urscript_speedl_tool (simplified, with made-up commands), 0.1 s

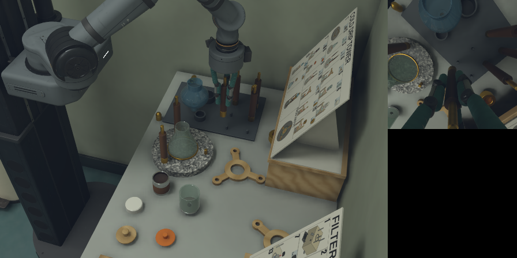R 94 941 1049, 1 100 0, 30 0 95, 21. Camera 1852, 0 72 70, 100 0 0

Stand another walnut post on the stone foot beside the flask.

speedl(in_tool([0.037, -0.215, -0.008, 0.00, 0.00, 0.00]), a=5)
rq_move(229)
